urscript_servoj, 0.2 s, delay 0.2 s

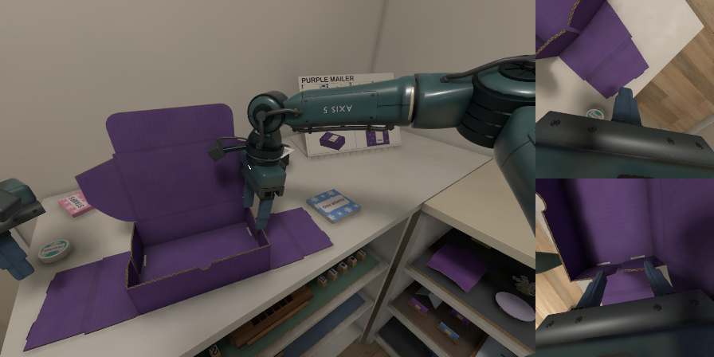R joints 115 30 -112 91 -64 73 -44, 488 -103 81, 0 16 -99, 99 14 3, 63. L joints 124 55 -116 107 -69 87 -89, 428 260 105, -1 -3 -100, -69 72 -2, 0. Torso joints 242. Base. Camera 114 -24 393, 82 -24 -52, -27 -96 0
servoj([2.0001, 0.5292, -1.9596, 1.5965, -1.1098, 1.2818, -0.7703]) # right
rq_move(108) # right
servoj([2.1680, 0.9611, -2.0227, 1.8668, -1.2114, 1.5147, -1.5606]) # left
rq_move(255) # left
set_torso([0.242])
set_base([0.000, 0.000, 0.0000])

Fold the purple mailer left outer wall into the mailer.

servoj([1.9721, 0.5214, -1.9780, 1.5935, -1.1172, 1.2734, -0.7742]) # right
rq_move(103) # right
servoj([2.1214, 1.0150, -2.0699, 1.8810, -1.3304, 1.5015, -1.8894]) # left
